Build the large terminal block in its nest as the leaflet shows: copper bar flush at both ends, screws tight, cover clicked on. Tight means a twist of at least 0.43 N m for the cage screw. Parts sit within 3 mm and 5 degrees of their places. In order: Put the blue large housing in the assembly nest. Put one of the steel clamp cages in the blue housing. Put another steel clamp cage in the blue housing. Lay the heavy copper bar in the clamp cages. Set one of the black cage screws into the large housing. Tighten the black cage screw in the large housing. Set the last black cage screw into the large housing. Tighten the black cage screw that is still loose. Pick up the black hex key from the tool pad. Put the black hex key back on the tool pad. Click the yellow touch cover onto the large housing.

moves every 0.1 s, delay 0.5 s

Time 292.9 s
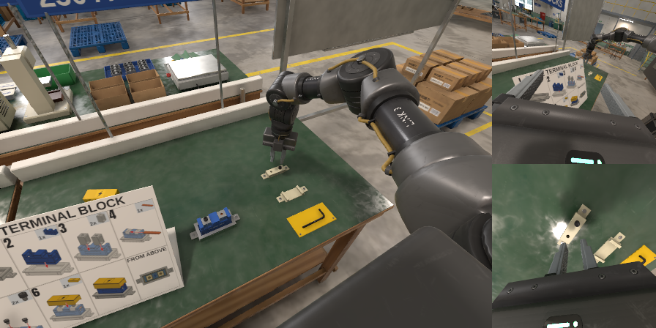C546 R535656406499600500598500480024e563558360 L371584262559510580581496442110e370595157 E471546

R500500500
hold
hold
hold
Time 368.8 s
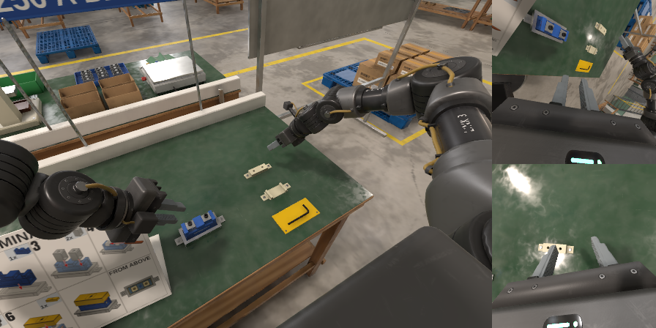C546 R530645418457581540569500573063e593555353 L466609319548577542558436551022e373552266 E471546

R500499499 B500500581
B500500579
B500500579
B500500575
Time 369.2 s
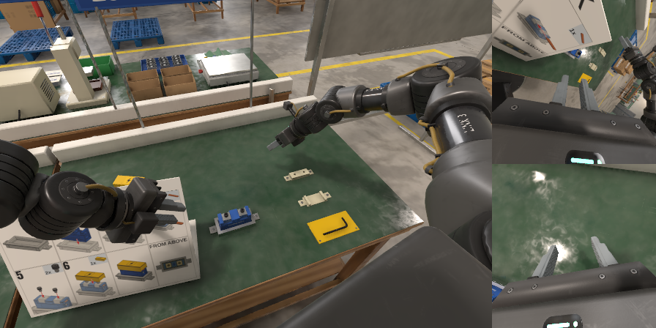C546 R530645418457581540569500573063e592555354 L466609319548577542558436551022e372552266 E471546

B500500570
B500500565
R502500500 B500500558
L501500500 B500500551
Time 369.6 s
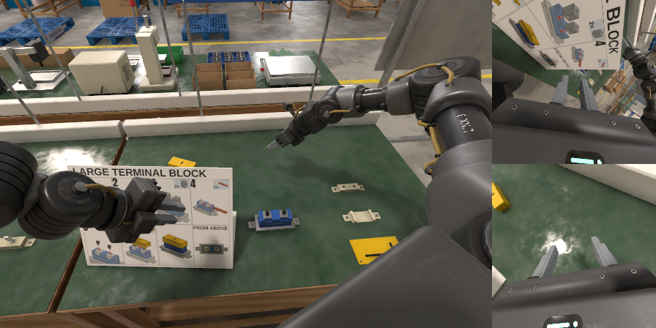C546 R530645418457581540569500573063e592555354 L465609319548577542558436551022e372551266 E471546

B500500544
R501500499 B500500535
L501500500 B500500526
R502499500 B500500517
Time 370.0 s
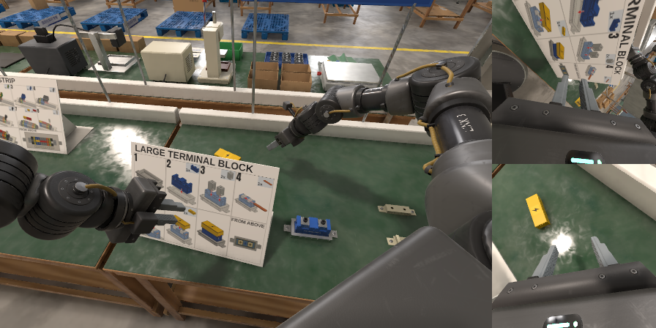C546 R530645418457581540569500573063e594555353 L466609319548577542557436551022e373551267 E471546

R503499500 L502500500 B500500508
hold
hold
L500500500500501500500
